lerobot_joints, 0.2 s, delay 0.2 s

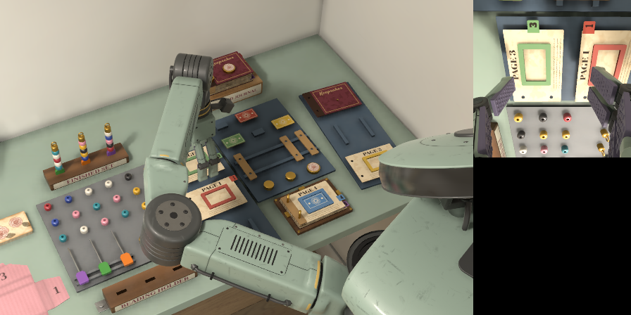R joints -31 100 87 90 79 94 52, 757 -139 65, -1 0 -100, -93 37 1, 91. Torso joints 619. Base. Camera -27 692 1328, 42 -52 -74, -76 -64 2
{"j1.pos": -31.1, "j2.pos": 100.4, "j3.pos": 86.7, "j4.pos": 89.9, "j5.pos": 79.0, "j6.pos": 93.5, "j7.pos": 52.1, "grip.pos": 76, "t1.pos": 618.6, "forward.pos": 0.0, "left.pos": 0.0, "turn_left.pos": 0.0}

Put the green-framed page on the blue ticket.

{"j1.pos": -29.3, "j2.pos": 98.8, "j3.pos": 88.7, "j4.pos": 84.4, "j5.pos": 81.3, "j6.pos": 92.2, "j7.pos": 56.2, "grip.pos": 76, "t1.pos": 618.6, "forward.pos": -0.1, "left.pos": 0.2, "turn_left.pos": 0.0}
